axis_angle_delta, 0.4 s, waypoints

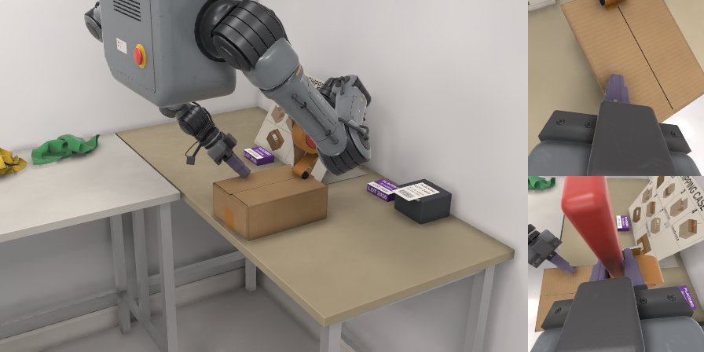R 482 198 304, 14 86 -49, 98 -4 21, 26. L 348 273 122, 54 -42 -73, -61 -80 0, 0. Base. Camera -653 -1362 972, 50 76 -41, 84 -54 1

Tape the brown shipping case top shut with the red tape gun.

right position: -7.2 -0.1 -1.0; rotation: -0.10 -0.99 0.06 5.1; gripper: 0.0
left position: -0.1 0.0 -1.2; rotation: 0.74 0.61 0.28 1.1
base: 0.0 0.0 0.0
